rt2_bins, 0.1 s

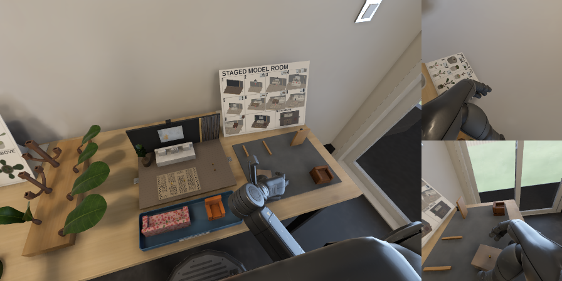R 331 -292 67, 67 -19 -72, -28 -96 0, 70, tips 15 4 124, 24 90 126, 6 90 125, -10 40 66, -22 39 60. L 248 485 377, 81 -57 13, -57 -82 -4, 96, tips 15 12 123, 21 -106 124, 4 -106 125, -13 -107 122, -28 -104 102. Base. Head -14 50. Camera 63 -17 664, 62 -16 -77, -25 -97 0

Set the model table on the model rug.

0 128 127 125 128 127 127 68 128 128 128 128 128 128 128 128 128 128 128 128 128 128 128 128 128 128 128 128 128 0 128 128 128 128 128 128 128 128 128 128 128 128 128 128 128 128 128 128 128 128
